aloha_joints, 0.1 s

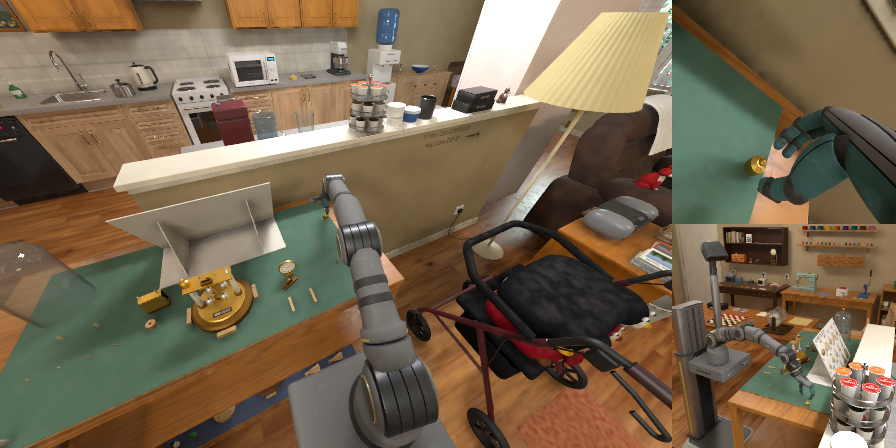R joints 8 60 -5 44 6 39 -3, 710 -101 69, -1 0 -100, 99 -17 -1, 32, tips 12 17 104, 20 62 105, 5 62 105. Torso joints 532. Base. Camera 18 128 660, 68 -27 -68, -37 -93 0
[0.142, 1.055, -0.081, 0.773, 0.104, 0.676, -0.053, 0.40, 0.012, 0.017, 0.104, 0.020, 0.062, 0.105, 0.005, 0.062, 0.105, 0.532, 0.000, 0.000, 0.000]

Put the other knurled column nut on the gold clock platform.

[0.141, 1.076, -0.086, 0.765, 0.102, 0.656, -0.044, 0.40, 0.012, 0.017, 0.104, 0.020, 0.062, 0.105, 0.005, 0.062, 0.105, 0.532, 0.000, 0.000, 0.000]
